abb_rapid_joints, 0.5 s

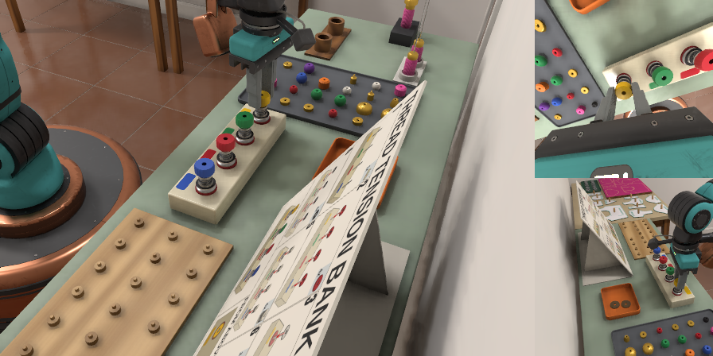R joints -27 2 106 0 72 -164, 595 271 83, 0 0 -100, 19 -98 0, 28. Camera 1079 -226 536, -50 54 -68, 72 70 2
MoveAbsJ [-26.9,1.5,106.2,0.0,72.2,-164.0], vmax, fine, tool0;
g_MoveTo 28.0;

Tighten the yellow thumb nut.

MoveAbsJ [-26.8,1.5,106.2,0.1,72.3,-101.2], vmax, fine, tool0;
g_MoveTo 21.0;
